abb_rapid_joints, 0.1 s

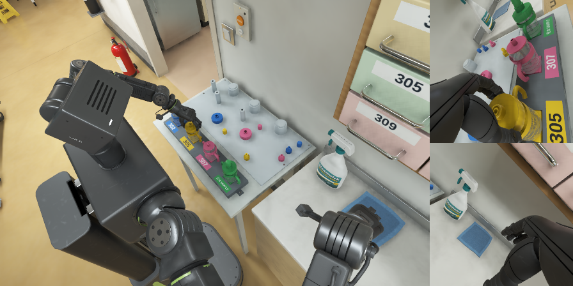R joints -64 76 92 125 87 -81 21, 375 -427 389, 0 0 -100, 100 0 0, 81, tips 13 -10 103, 18 89 104, 3 90 105, -11 90 102, -24 88 86. L joints 83 88 -120 121 85 -25 -25, 362 300 100, -1 2 -100, -62 78 2, 50, tips 14 -8 105, 21 -71 105, 6 -72 105, -9 -34 50, -18 -33 46. Torso joints 841. Base. Camera 101 -452 1009, 26 54 -80, 79 -60 -15
T_ROB_R: MoveAbsJ [-63.9,75.9,91.7,125.0,87.1,-81.2,21.1], vmax, fine, tool0;
T_ROB_R: g_MoveTo 80.6;
T_ROB_R: Set_thumb [12.5,-10.3,103.3];
T_ROB_R: Set_index [17.8,89.0,104.3];
T_ROB_R: Set_middle [3.3,89.6,105.3];
T_ROB_R: Set_ring [-10.6,89.9,102.2];
T_ROB_R: Set_little [-23.7,87.8,85.8];
T_ROB_L: MoveAbsJ [83.1,87.8,-119.8,121.0,85.4,-24.6,-25.3], vmax, fine, tool0;
T_ROB_L: g_MoveTo 50.0;
T_ROB_L: Set_thumb [13.5,-8.4,104.8];
T_ROB_L: Set_index [20.6,-70.5,105.3];
T_ROB_L: Set_middle [5.7,-71.5,105.2];
T_ROB_L: Set_ring [-8.5,-33.5,50.4];
T_ROB_L: Set_little [-17.9,-33.3,45.8];
Set_torso [840.9];
Set_base [0.0,0.0,0.0];

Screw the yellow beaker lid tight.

T_ROB_R: MoveAbsJ [-64.0,76.0,91.7,125.0,87.0,-81.2,21.3], vmax, fine, tool0;
T_ROB_L: MoveAbsJ [82.5,81.8,-116.6,111.2,117.2,-39.1,-73.9], vmax, fine, tool0;
T_ROB_L: g_MoveTo 35.6;
T_ROB_L: Set_thumb [14.5,-41.1,96.6];
T_ROB_L: Set_index [18.6,-52.8,102.5];
T_ROB_L: Set_middle [5.3,-53.2,101.3];
T_ROB_L: Set_ring [-8.6,-34.1,49.3];
T_ROB_L: Set_little [-17.9,-34.3,44.0];
Set_base [0.0,-0.1,0.0];
